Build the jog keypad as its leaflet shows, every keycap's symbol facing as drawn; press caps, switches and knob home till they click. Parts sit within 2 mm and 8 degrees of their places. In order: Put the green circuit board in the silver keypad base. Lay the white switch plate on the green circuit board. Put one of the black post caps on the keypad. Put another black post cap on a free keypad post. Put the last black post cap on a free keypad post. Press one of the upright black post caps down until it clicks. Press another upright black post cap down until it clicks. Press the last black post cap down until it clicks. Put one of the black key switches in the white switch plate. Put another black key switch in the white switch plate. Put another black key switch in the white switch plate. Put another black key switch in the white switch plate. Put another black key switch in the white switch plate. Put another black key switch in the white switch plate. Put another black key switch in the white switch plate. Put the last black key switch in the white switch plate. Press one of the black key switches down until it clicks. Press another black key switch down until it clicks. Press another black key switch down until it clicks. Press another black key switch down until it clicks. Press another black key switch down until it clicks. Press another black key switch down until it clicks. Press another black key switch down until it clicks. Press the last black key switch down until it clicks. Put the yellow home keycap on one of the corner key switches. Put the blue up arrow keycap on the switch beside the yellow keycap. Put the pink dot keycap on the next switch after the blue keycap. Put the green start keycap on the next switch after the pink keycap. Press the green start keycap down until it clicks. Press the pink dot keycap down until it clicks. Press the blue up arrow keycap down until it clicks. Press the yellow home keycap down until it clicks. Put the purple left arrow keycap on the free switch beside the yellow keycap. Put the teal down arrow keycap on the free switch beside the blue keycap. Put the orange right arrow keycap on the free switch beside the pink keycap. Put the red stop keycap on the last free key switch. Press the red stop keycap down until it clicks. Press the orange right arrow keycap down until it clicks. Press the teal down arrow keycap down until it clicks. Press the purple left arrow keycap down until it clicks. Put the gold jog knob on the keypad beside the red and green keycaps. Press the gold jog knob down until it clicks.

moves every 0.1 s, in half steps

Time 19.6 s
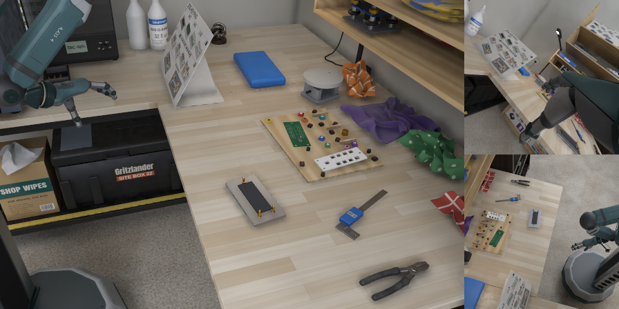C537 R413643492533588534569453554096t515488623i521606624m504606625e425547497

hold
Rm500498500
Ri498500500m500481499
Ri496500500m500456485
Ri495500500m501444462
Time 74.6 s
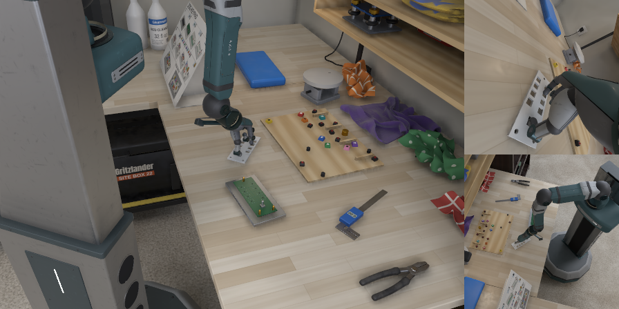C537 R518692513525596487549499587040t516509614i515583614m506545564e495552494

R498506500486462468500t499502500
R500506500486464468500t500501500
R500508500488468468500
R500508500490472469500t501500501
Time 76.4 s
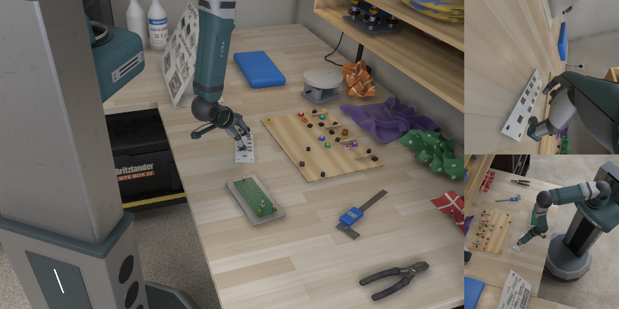C537 R519685514557582490518500598038t516511614i516584615m506544568e493553496

Ri499499500m500500506
Rm500499505
R500500500
R500500500502502500500t500497503i500503504
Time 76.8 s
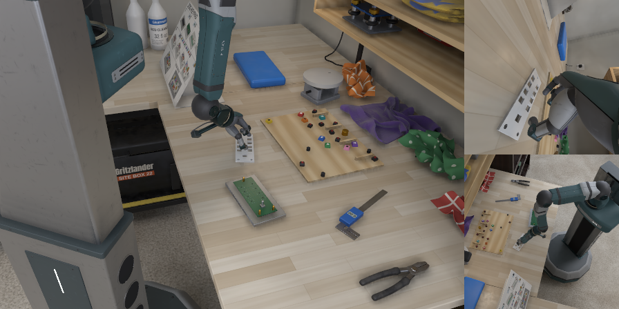C537 R519685514557582490518500598038t516511614i515584615m506543573e494551496

R500498500510512508500t500498503m500500501
R501496498521526518500
R501496498529536524500t500499502
R501496498531538527500
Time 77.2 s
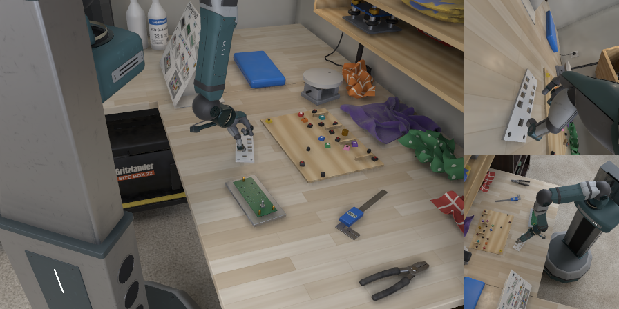C537 R519684513544590493537489592042t516508618i515587619m506543574e495551495

R501496498531540527500
R501496498531540527500
R501496496531540527500
R501496496533540527500
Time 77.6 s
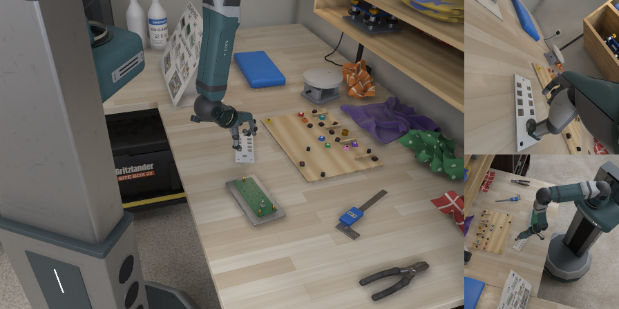C537 R518684513525597505564480574042t516508618i515587619m506543574e496550493

R501498496533540527500
R501500496533540527500
R501498496533540525500
R501498496533540525500
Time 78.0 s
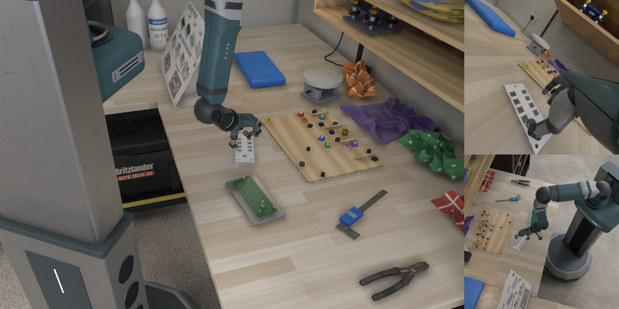C537 R518683513511597523586479547042t516508618i515587619m506543574e498551491

R501498494533538525500
R501498494533540527500
R501498494535540526500
R499500494535538524500
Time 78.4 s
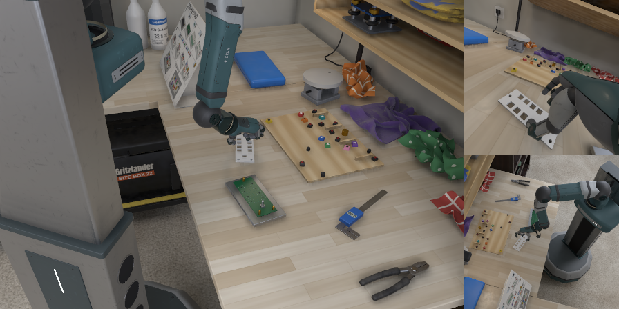C537 R518683513503590544598488517042t516508618i515587619m506543574e499553490

R499500494533536525500
R499500496530534523500
R500500498520522514500
hold
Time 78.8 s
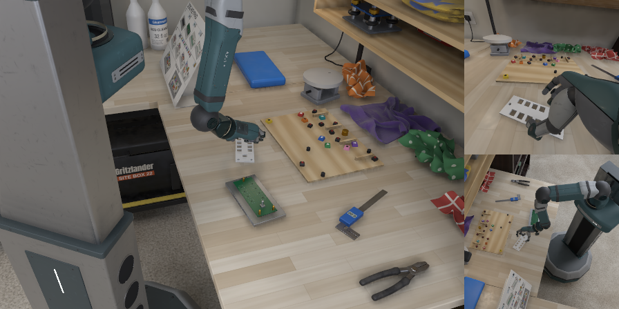C537 R517682513502581559600500497042t516508618i515587619m506543574e499555489

hold
R500500500500500500500
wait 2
R500524510500498500500
R501544520500496500500
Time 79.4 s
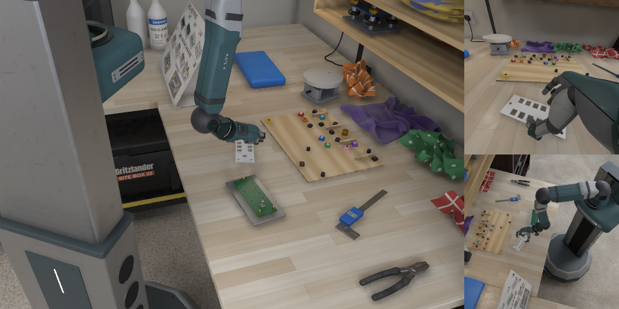C537 R517686514501580559600500497042t516508618i515587619m506543574e499556489

R500548516
R501536506
R500522498
R500508498
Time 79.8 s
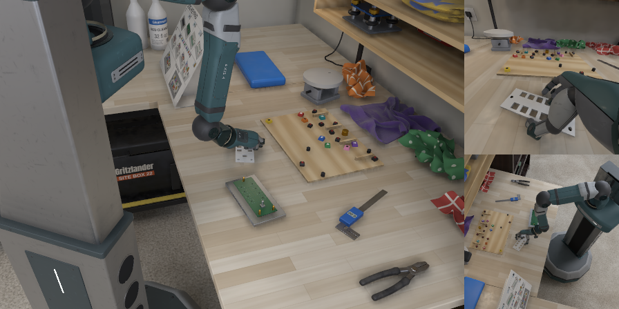C537 R517691516501580560600499498042t517508618i516586619m506543574e497563489

Rt498500500
Rt497499501
R500508500t497502497i499495494
R500512500t498505492i499494492
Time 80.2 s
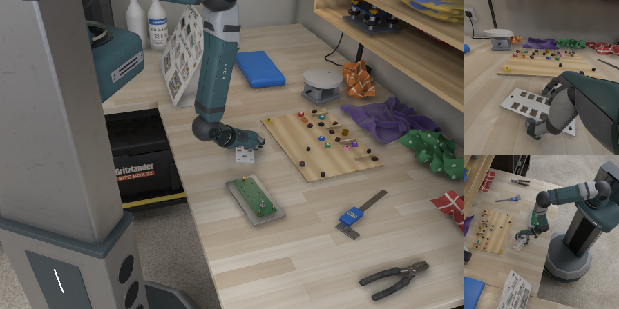C537 R517691516501580560600500499040t518508617i515583616m506543574e497564489

R500516500
R502514500t498506493i501496494
R501510498i501496496
Rt498504501i500496500
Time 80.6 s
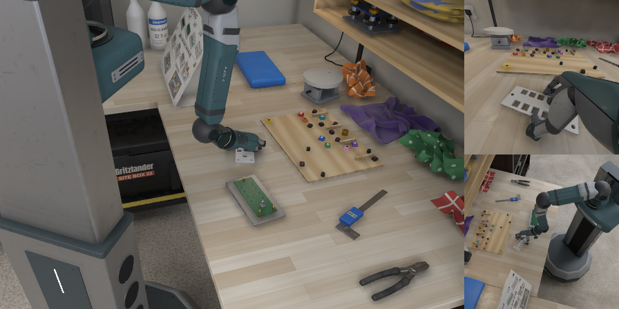C537 R517693516501580560600500499033t518513609i516579608m506543574e497565489

R501506498m500500498
hold
Rm500500497
R500504500
R500498498
